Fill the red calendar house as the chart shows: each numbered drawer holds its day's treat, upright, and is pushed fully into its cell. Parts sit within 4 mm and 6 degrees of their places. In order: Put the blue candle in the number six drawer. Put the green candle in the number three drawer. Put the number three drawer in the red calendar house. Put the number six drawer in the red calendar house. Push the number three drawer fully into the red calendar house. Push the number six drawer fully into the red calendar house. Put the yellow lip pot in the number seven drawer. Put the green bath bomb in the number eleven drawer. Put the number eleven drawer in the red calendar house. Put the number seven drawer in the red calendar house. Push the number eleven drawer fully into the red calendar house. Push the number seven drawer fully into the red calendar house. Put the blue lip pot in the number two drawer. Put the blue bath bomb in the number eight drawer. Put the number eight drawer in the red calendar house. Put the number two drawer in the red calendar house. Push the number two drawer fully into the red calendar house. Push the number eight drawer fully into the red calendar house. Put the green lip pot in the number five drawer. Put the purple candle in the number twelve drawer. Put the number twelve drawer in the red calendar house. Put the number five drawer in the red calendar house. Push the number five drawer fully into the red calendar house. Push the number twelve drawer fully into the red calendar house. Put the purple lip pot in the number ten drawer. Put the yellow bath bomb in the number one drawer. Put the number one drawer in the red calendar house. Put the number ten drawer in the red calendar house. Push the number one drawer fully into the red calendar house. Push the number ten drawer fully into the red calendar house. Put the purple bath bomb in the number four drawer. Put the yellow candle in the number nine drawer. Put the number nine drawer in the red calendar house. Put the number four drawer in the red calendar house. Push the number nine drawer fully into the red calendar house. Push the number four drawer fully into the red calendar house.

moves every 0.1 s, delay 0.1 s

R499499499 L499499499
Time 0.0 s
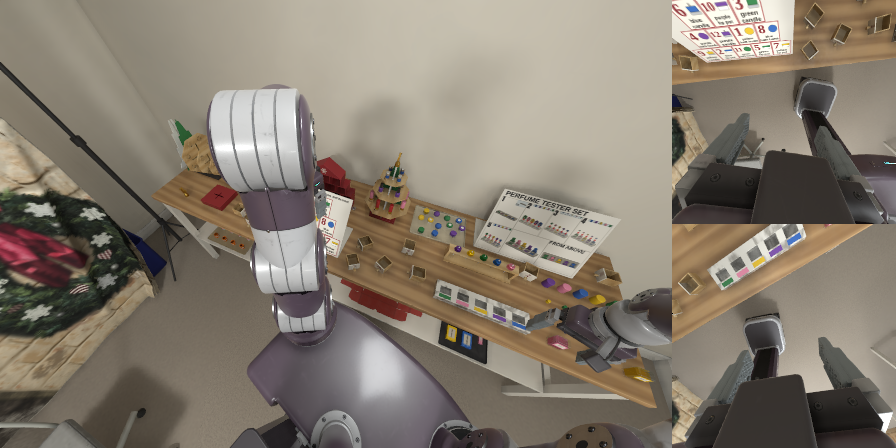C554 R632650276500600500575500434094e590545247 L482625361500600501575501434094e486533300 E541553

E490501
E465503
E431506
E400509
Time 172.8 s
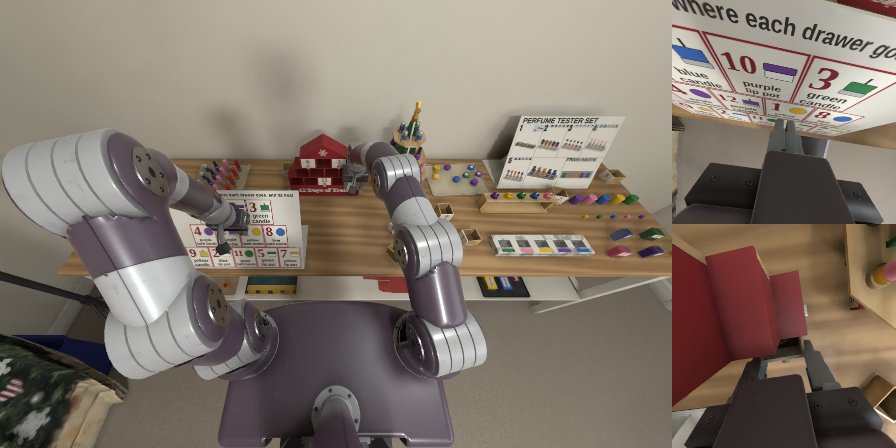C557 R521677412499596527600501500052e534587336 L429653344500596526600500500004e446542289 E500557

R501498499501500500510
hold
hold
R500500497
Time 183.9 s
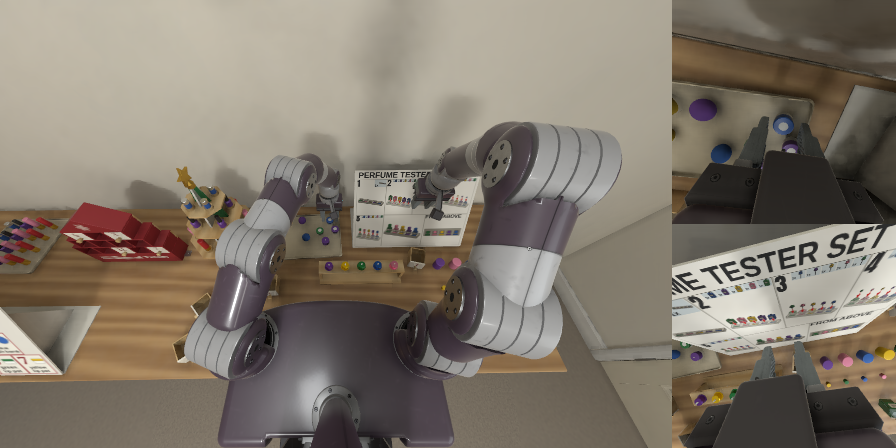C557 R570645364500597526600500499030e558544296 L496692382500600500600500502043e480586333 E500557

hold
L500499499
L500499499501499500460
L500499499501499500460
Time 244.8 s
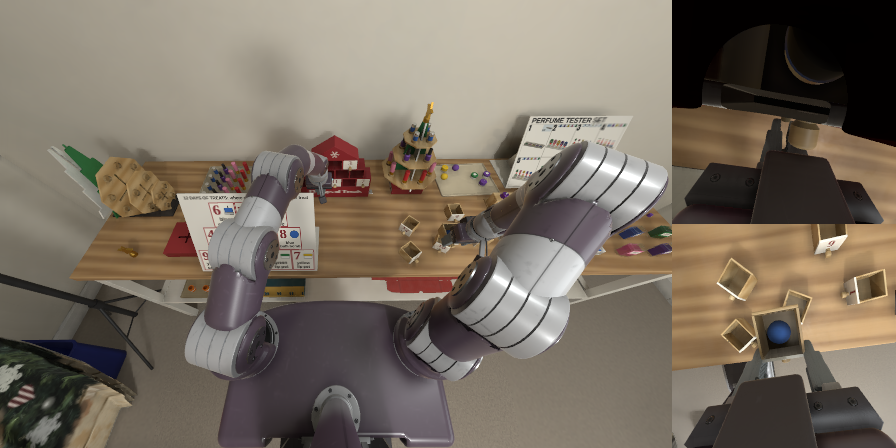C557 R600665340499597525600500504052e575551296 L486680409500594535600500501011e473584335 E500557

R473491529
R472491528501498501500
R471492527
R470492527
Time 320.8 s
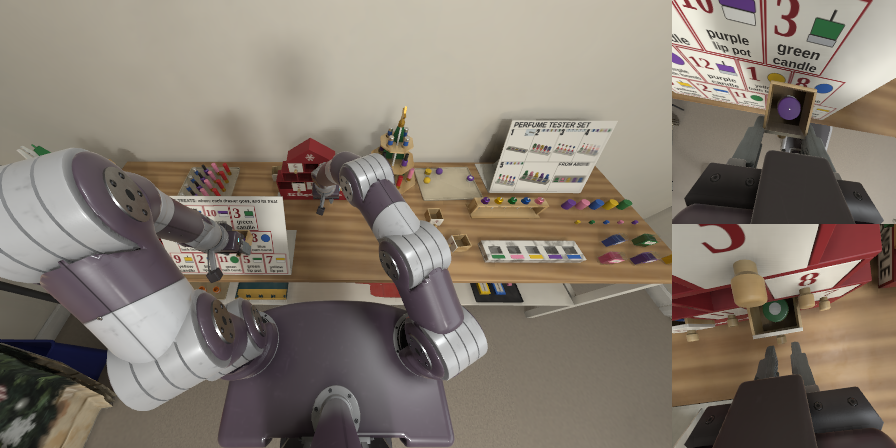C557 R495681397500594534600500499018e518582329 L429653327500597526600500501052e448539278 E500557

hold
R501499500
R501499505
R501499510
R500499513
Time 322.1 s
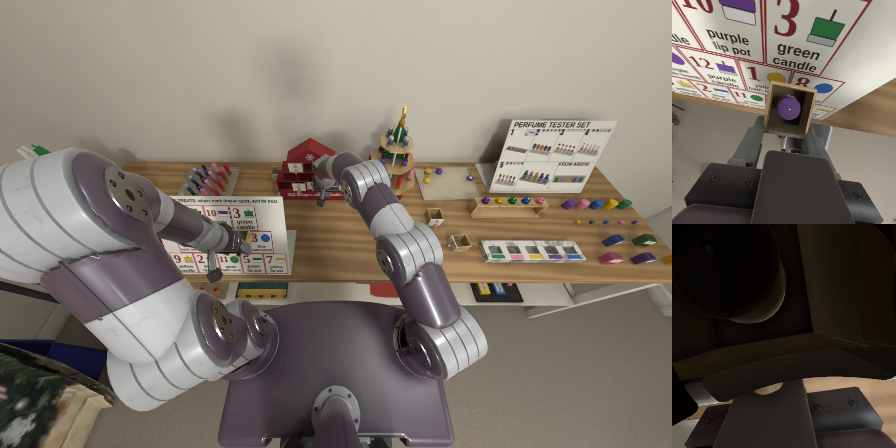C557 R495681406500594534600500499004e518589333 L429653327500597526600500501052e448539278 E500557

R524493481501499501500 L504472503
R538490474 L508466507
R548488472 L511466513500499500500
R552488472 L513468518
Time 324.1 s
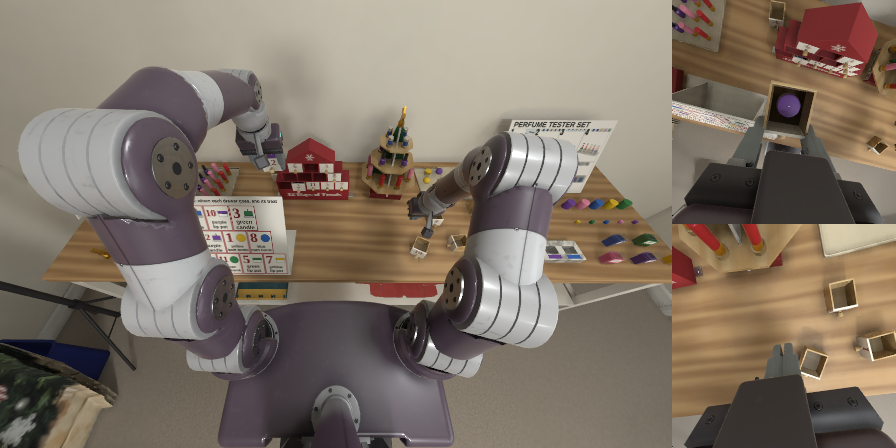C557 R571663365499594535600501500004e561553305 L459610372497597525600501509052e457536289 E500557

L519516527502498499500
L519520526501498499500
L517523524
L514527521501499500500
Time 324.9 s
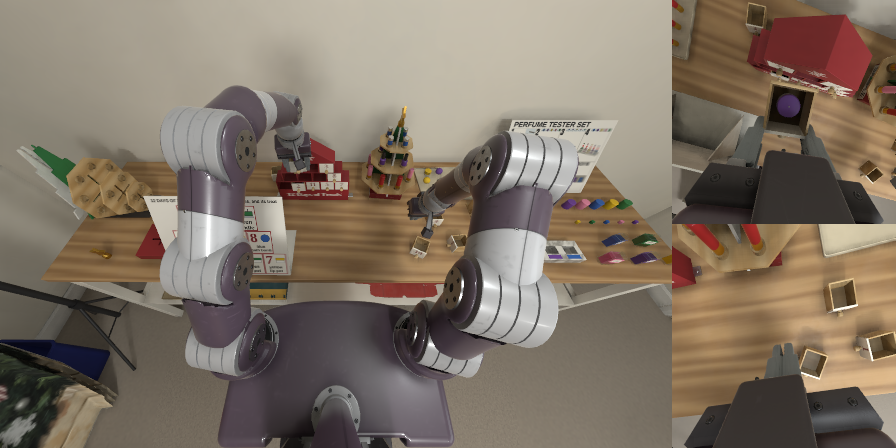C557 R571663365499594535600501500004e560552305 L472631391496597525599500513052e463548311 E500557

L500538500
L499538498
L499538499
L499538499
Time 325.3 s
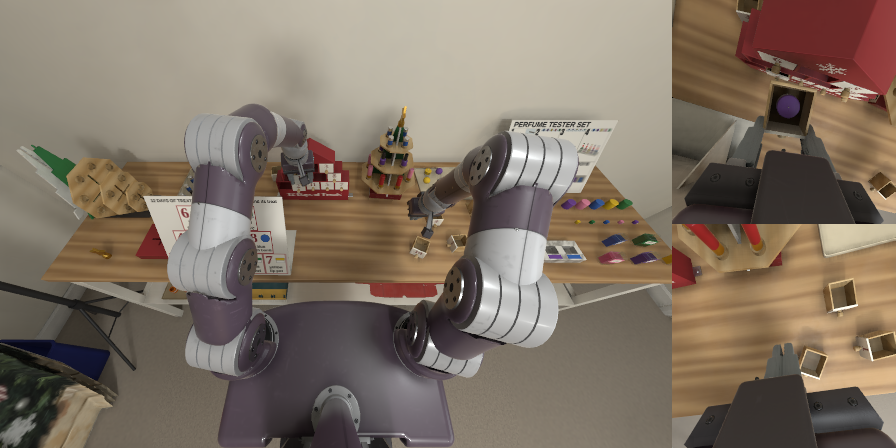C557 R571663365499594535600501500004e561552305 L472647391496597525599500513052e465554317 E500557

L499536500
L499530504
L499522508
L499512506
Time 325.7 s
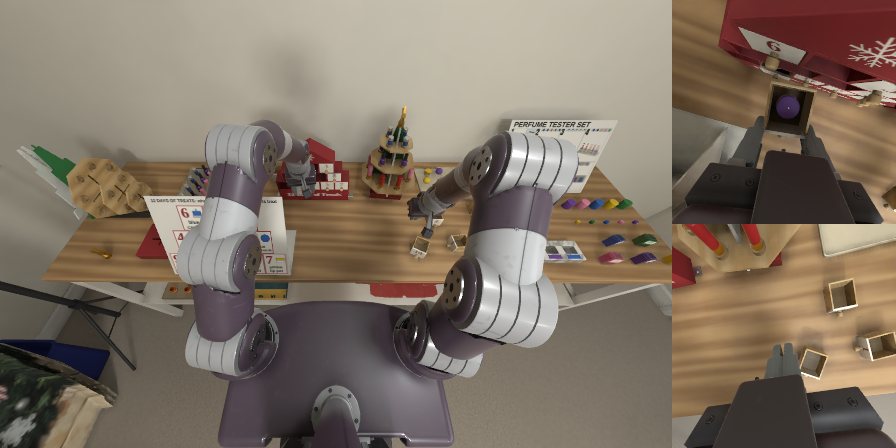C557 R571663365499594535600501500004e561552305 L472661393496597525599500513052e466561323 E500557

hold
hold
hold
hold
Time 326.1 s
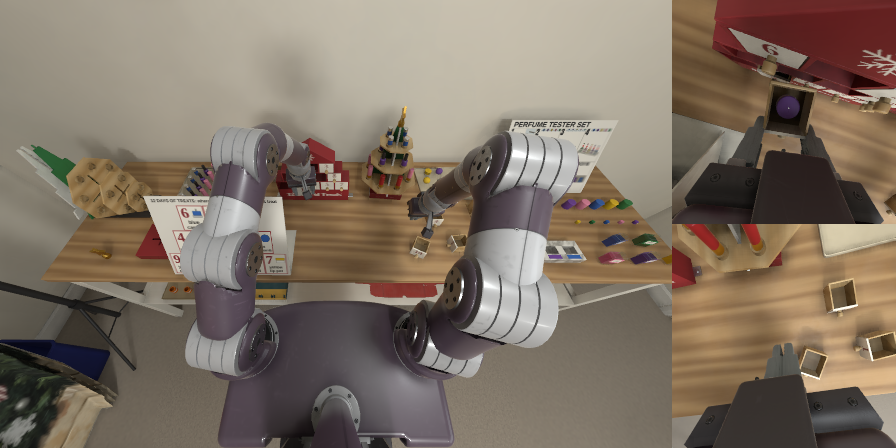C557 R571663365499594535600501500004e561552305 L472663394497597526599500513052e466564325 E500557

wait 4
R499499499
hold
R499500499
hold
hold
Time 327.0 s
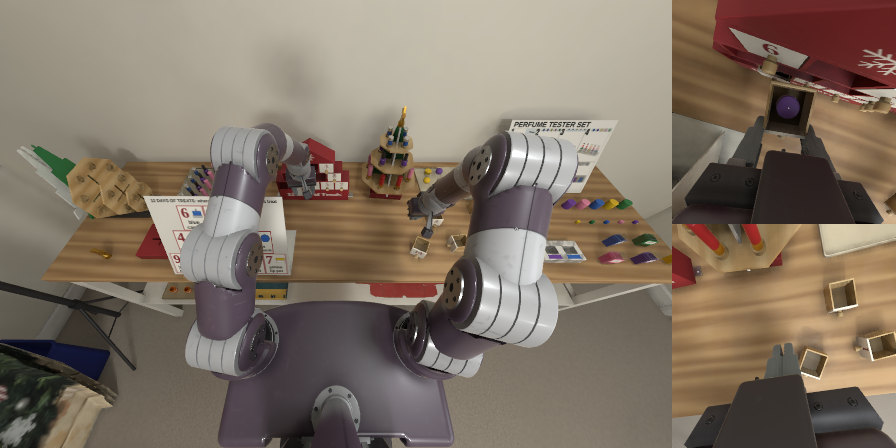C557 R571663365499594535600501500004e560552305 L472663394497597525599500513052e466564325 E500557

L499500499503499500500
L499502500506499500500
L499502501508499501500
L500502501508500501500
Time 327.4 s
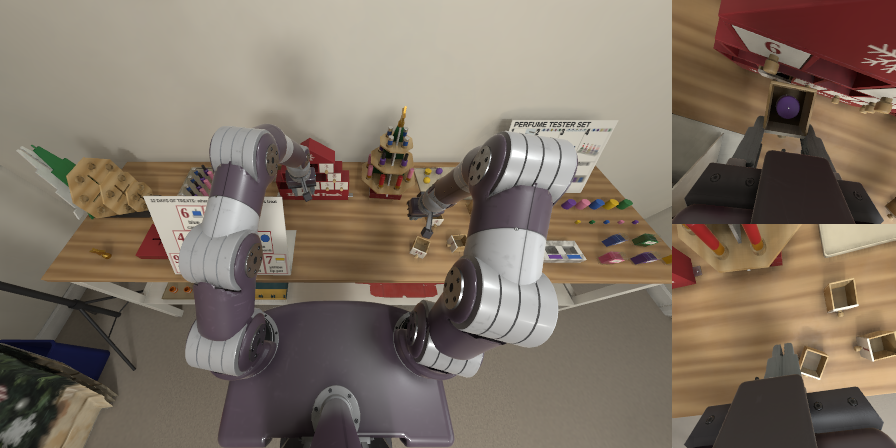C557 R571663365499594535600501500004e560553305 L472664395496596529599500514052e466564325 E500557

L501500502507500500500
L501500503505500500500
L500500505
L499500506
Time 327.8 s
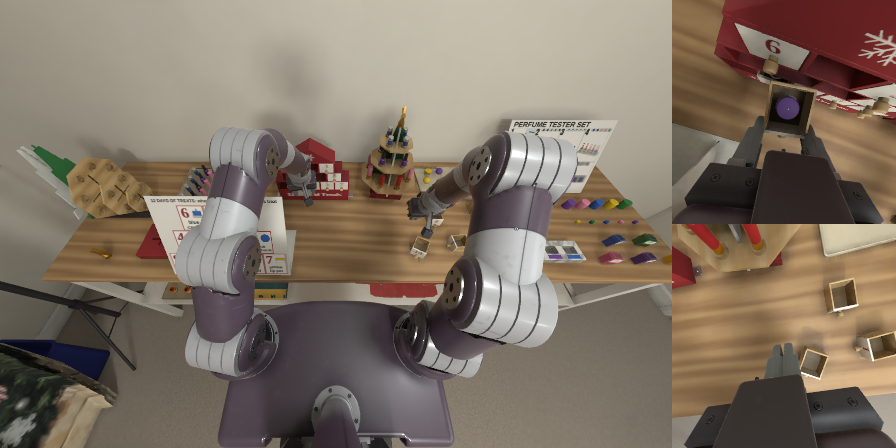C557 R571663365499594535600501500004e560553305 L472664396495592538599499514052e466563324 E500557

hold
hold
L501500499
L503501500500501500500
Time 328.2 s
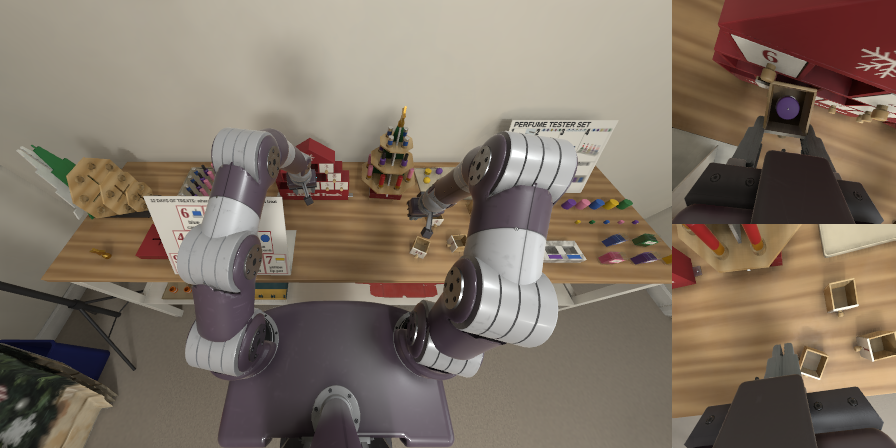C557 R571663365499594535600501500004e560553305 L472665398495592539599499514052e466564324 E500557

L502501501498503500500
L500499502496504500500
L498498503494507499500
R500499499 L497496504494508499500
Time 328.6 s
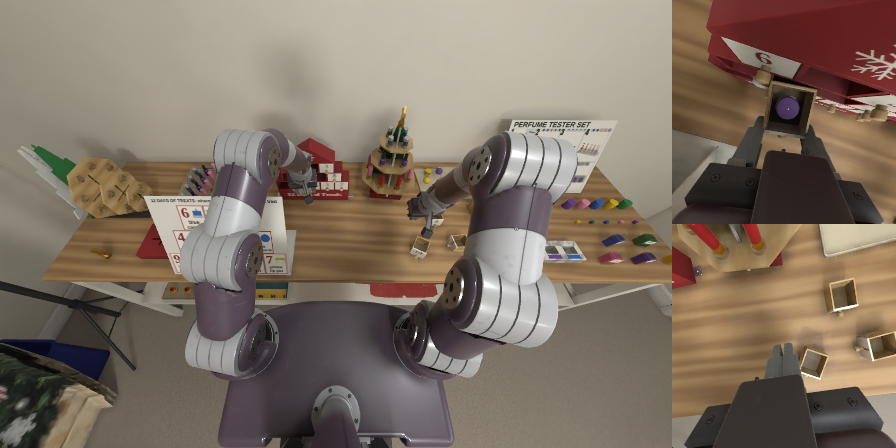C557 R571663365499594535600501500004e561553305 L473665398496593536599500511052e467565326 E500557

L496495505495507500500
L496495505496505500500
L498497503498503500500
hold
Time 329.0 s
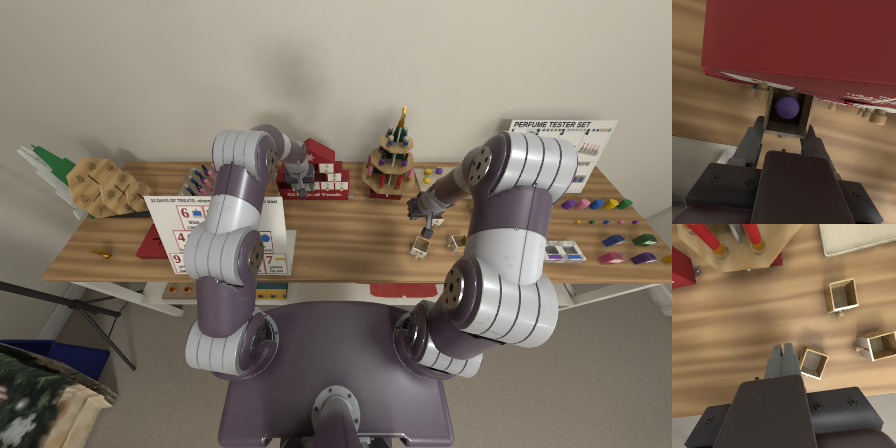C557 R571663365499594535600501500004e561553305 L471664400500596529600500502052e464567328 E500557

L499498499
hold
L499498500
L500498504
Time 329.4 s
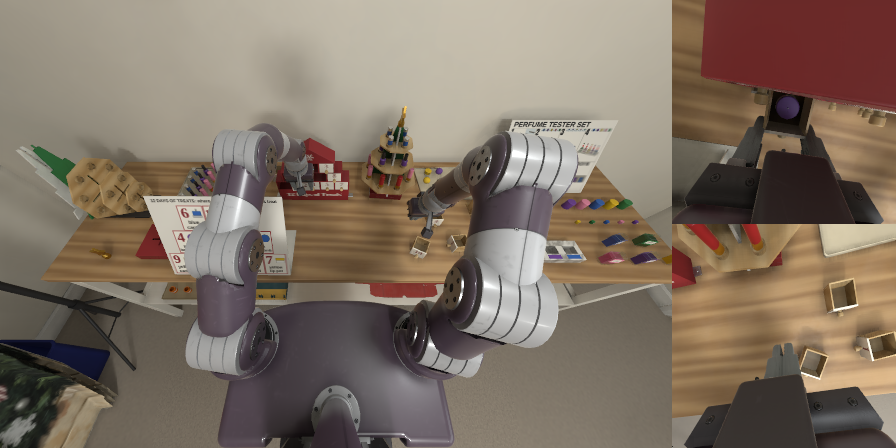C557 R571663365499594535600501500004e560552304 L471664401500596528600500500052e464567328 E500557

L500498509
L499498512
L499498512
hold
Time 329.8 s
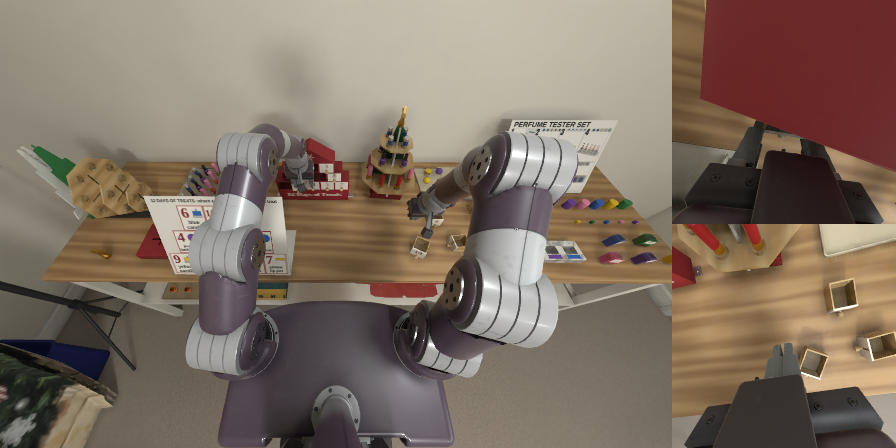C557 R571663365499594535600501500004e560552305 L470664405500596527600500501052e464570330 E500557

L500498501501500499514
L500497499500500499510
hold
hold
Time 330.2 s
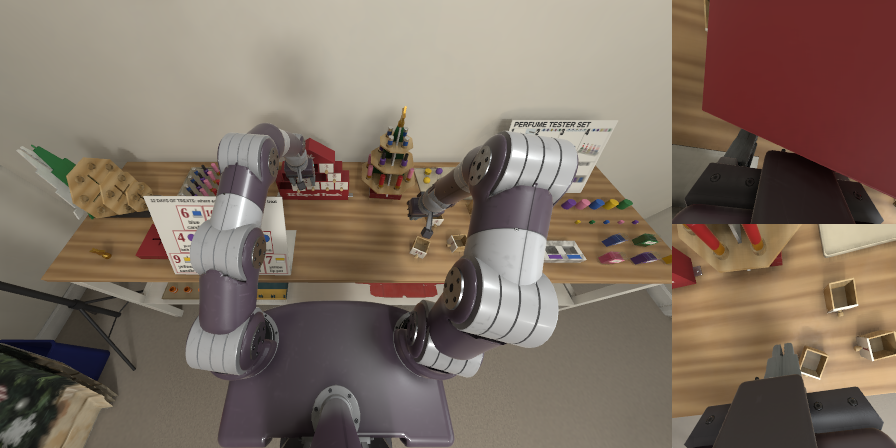C557 R571663365499594535600501500004e560552305 L471663406501596528600499500062e464571331 E500557

L500500497
L499500487
L499500477
L500505477499500501500
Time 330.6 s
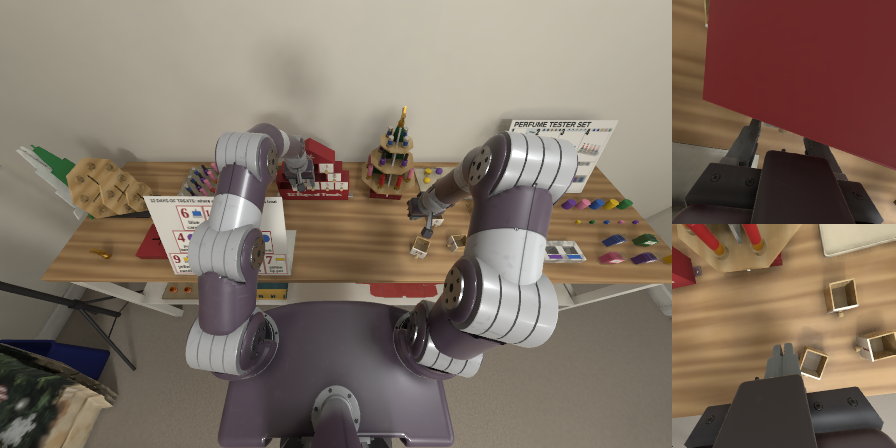C558 R571663365499594535600501500004e560553304 L470663403501596528600499501062e464570330 E500557

L500510483498500501500
L500509491
L499503497499500500500
hold
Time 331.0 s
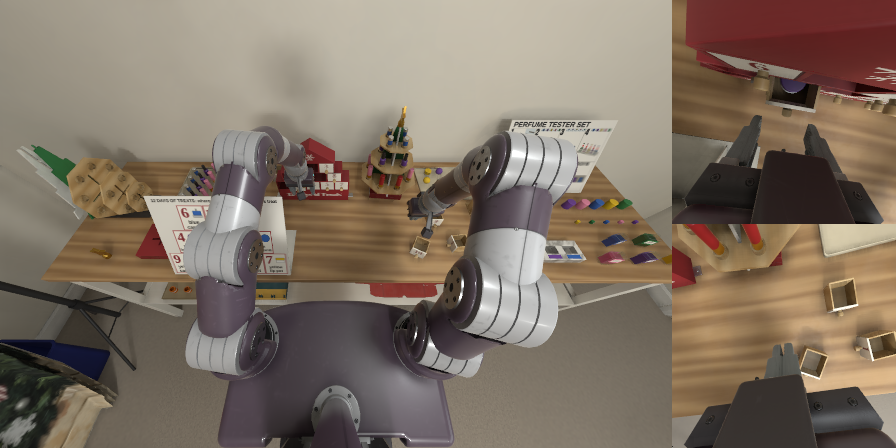C557 R571663365499594535600501500004e560553305 L471667397500597526600500501062e464567328 E500557

hold
L500499499
L500499499500500500460
L500499499500500500460
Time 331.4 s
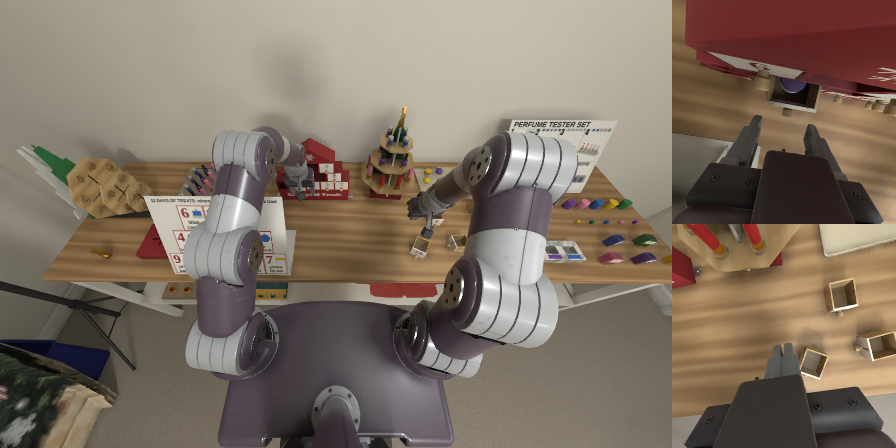C557 R571663365499594535600501500004e561552305 L471667397500597526600500500062e464567328 E500557

L500499499500500500460
L499499499500500500478
hold
hold
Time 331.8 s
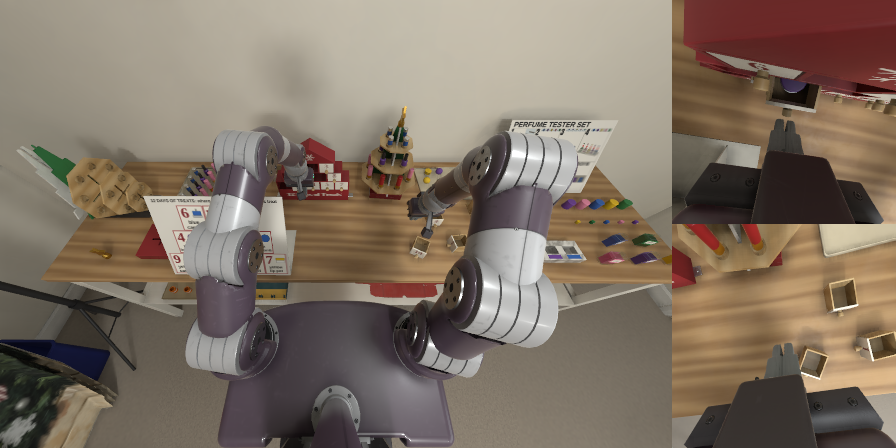C557 R571663365499594535600501500004e560552305 L471667397500597526600500500004e464567328 E500557

L500499502
L500499508
L500499512
L500500513
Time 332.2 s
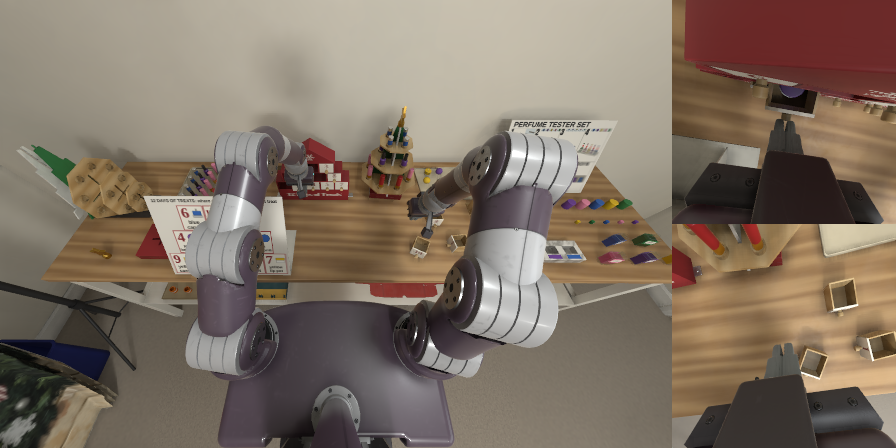C557 R571663365499594535600501500004e560552305 L471667399500597526600500500004e464568329 E500557

L500500513
L499499513
L499499510
hold
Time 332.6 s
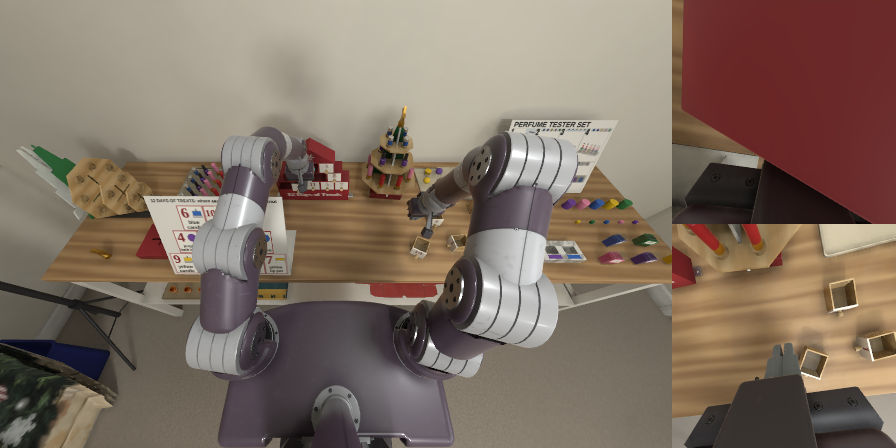C557 R571663365499594535600501500004e560553305 L471667405500597525600500501004e464573332 E500557

hold
hold
hold
L491508495504500500500
L483518489507501500500
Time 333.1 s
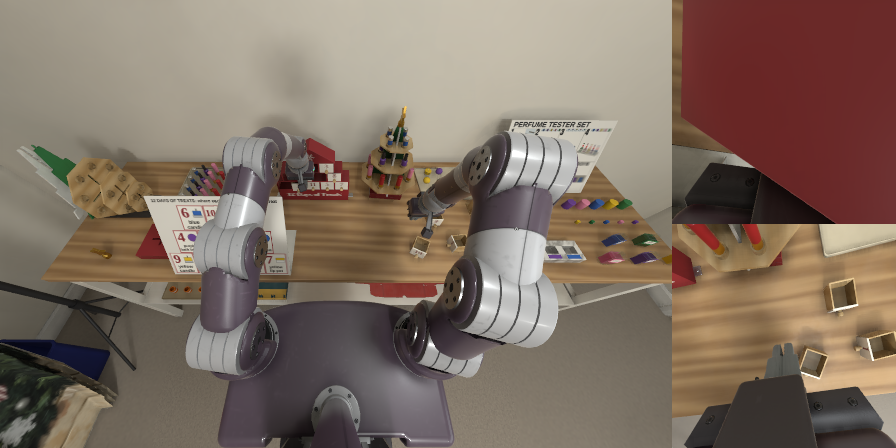C557 R571663365499594535600501500004e560553305 L471667406500597525600500501004e464574333 E500557

L482528488507501500500
L485529493506500500500
L491520496
hold
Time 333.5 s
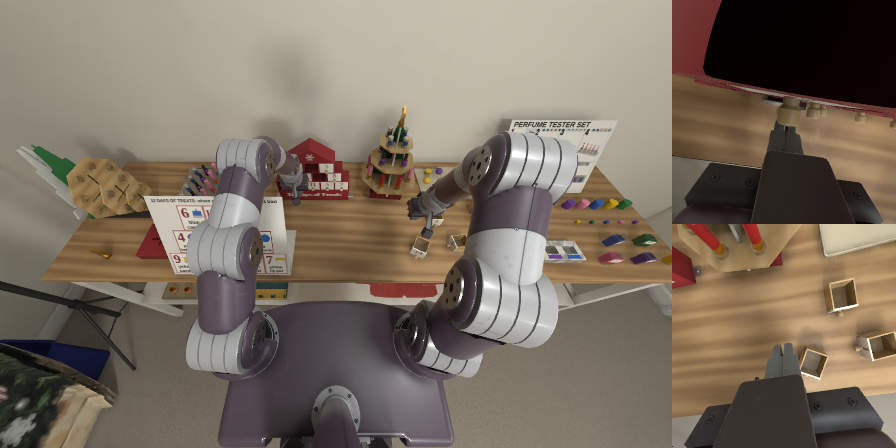C557 R571663365499594535600501500004e561552305 L464677403500594534600500500004e461575333 E500557

L500499499501500500500
hold
hold
L499500503
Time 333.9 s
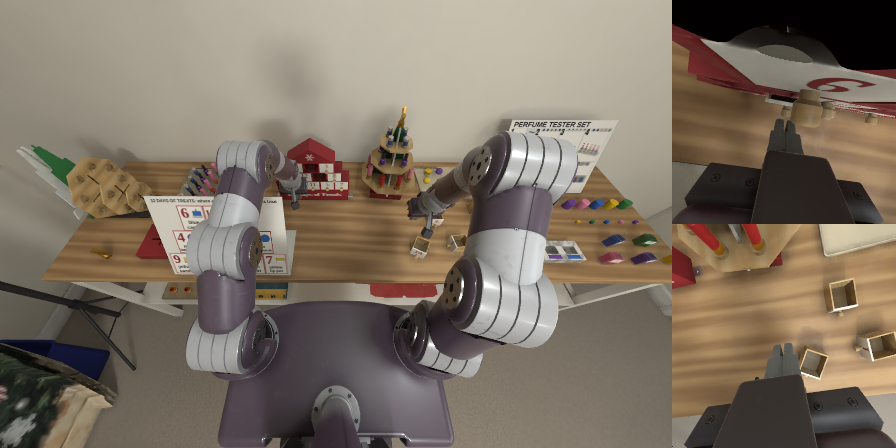C557 R571663365499594535600501500004e560552305 L463679402500594535600500500004e460576333 E500557

L499500507
L499499509499500500500
L500499508
L500499505
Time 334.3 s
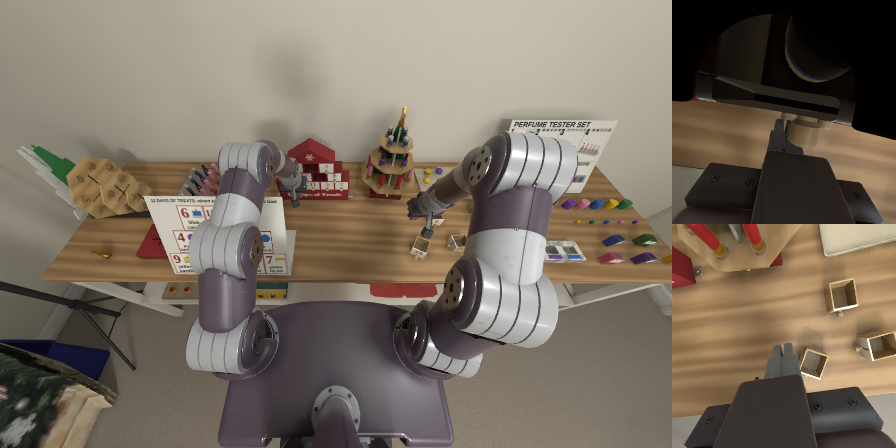C557 R571663365499594535600501500004e561552305 L463679405500594534600500500004e460577334 E500557

hold
hold
hold
L500488498
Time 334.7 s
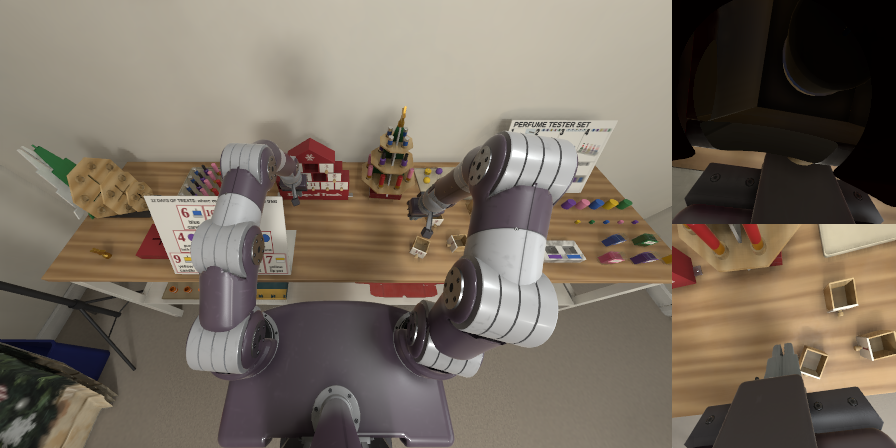C557 R571663365499594535600501500004e561553305 L463679406500594534600500500004e460579335 E500557

L500477494
L500467495
L500465496
L499463498
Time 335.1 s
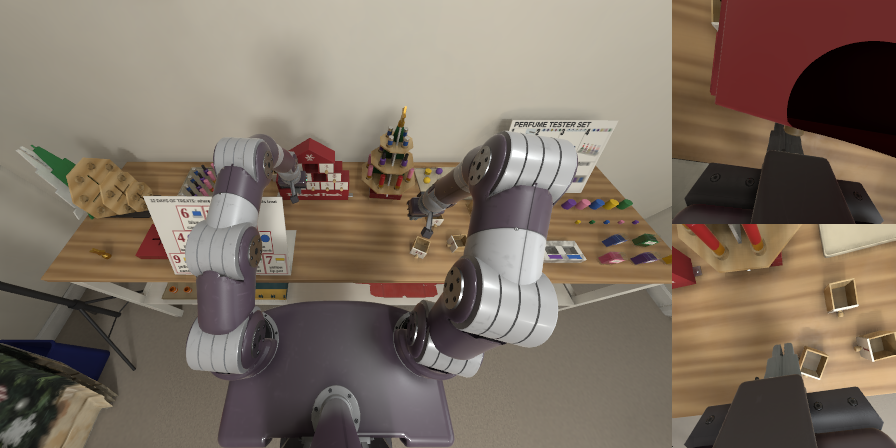C557 R571663365499594535600501500004e561553304 L463672404500594534600500500004e460572331 E500557

L499463499
L500463499
L500464498
L499464497500501500500
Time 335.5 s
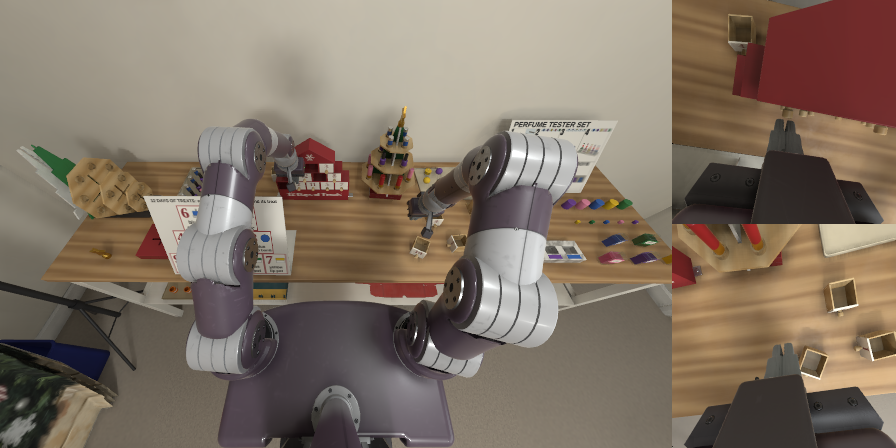C557 R571663365499594535600501500004e561552305 L463657404500594534600500500004e460564326 E500557

L497464495
L495465490
L492467484498501500500
L487469473497502500500
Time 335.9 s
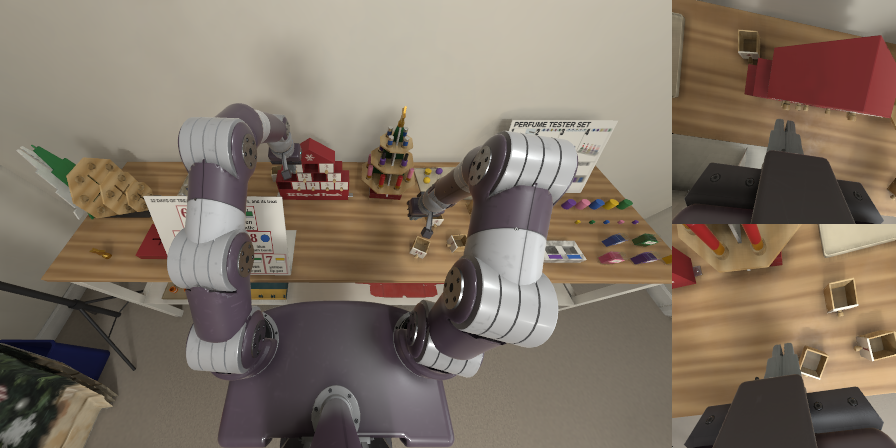C557 R571663365499594535600501500004e561552305 L462642402500594535600500499004e459556320 E500557

L482471462496503500500
L478477454495503500500
L476484450494503500500
L475488448494503501500
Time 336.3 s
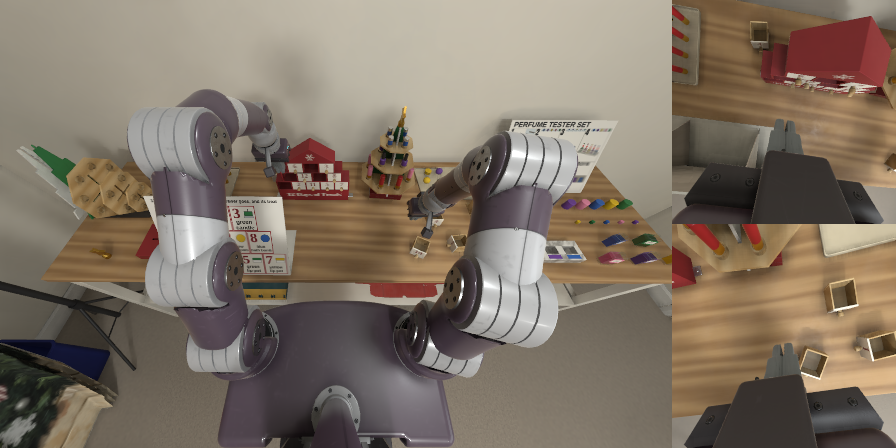C557 R571663365499594535600501500004e561553305 L456630388502595530600500495004e455546308 E500557

L474490447494504501500
L475493447493505501500
L476497446492505501500
L477502444491505501500
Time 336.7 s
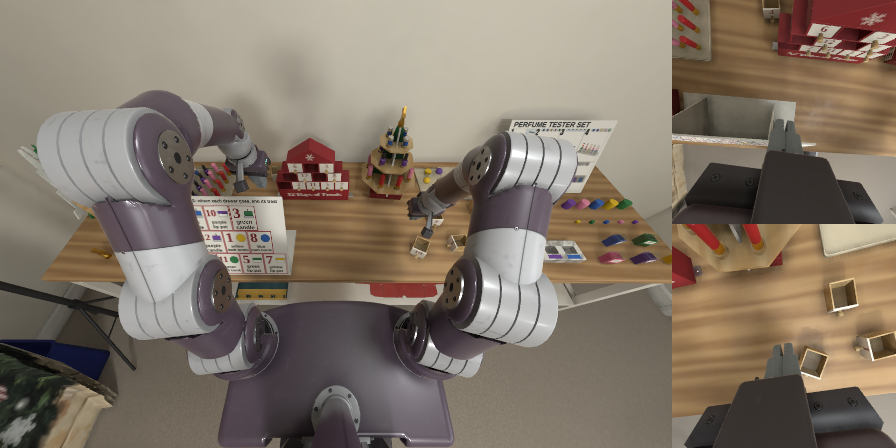C557 R571663365499594535600501500004e561553305 L445626367502597523599500490004e452538293 E500557

L478506444491505502500
L479509445491506502500
L480513445491506502500
L481519447491506502500
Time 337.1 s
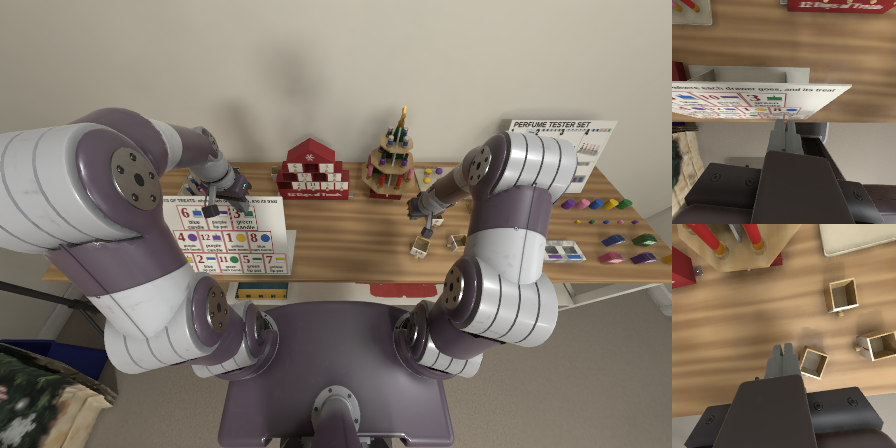C557 R571663365499594535600501500004e561553305 L436628345502599512598500482004e451535281 E500557

L483525453491505502500
L488532467493504502500
L494533483
L498522493
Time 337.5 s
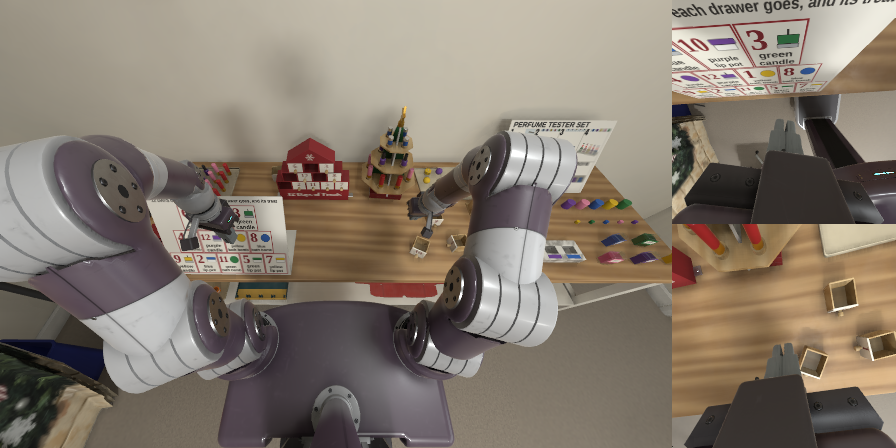C557 R571663366499594535600501500004e561553306 L430638327501600502597500475004e450535278 E500557

hold
hold
L500499499500500500500
hold
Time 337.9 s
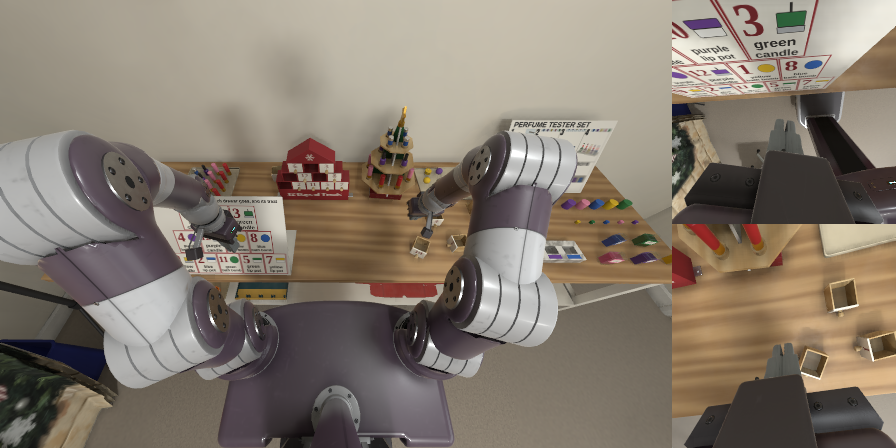C557 R571663365499594535600501500004e561553305 L429644325500600500597500474004e449536281 E500557

hold
B502496500
B505490500
B509482500
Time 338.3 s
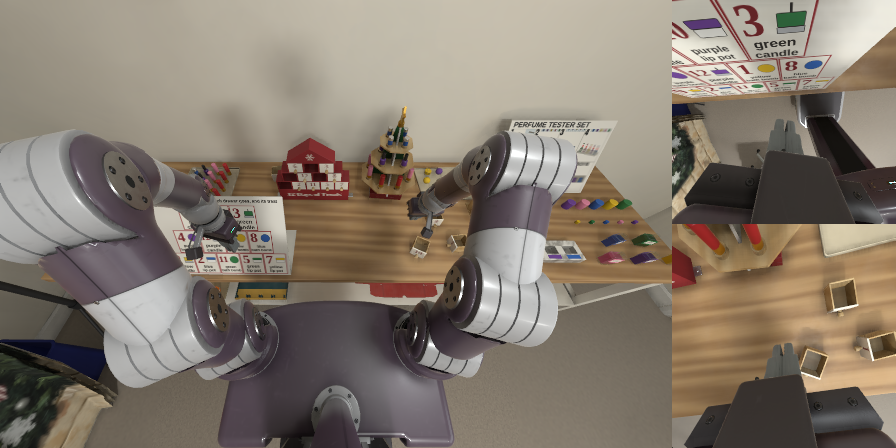C557 R571663365499594535600501500004e561553306 L430644325500600500597500474004e449536281 E500557

B512474500
B516466500
B519460500
B522454500
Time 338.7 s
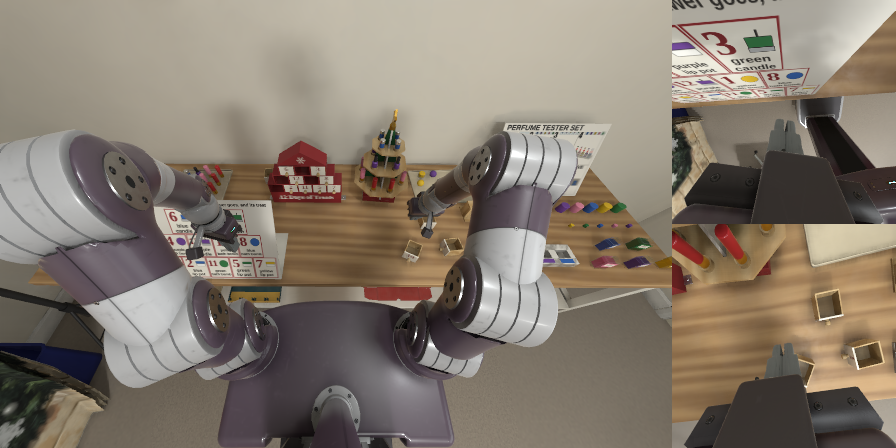C557 R572663366499594535600501500004e562553306 L430644325500600500597500474004e449536281 E500557

B524448500
B526443499
B528440499
L502499499 B530437500
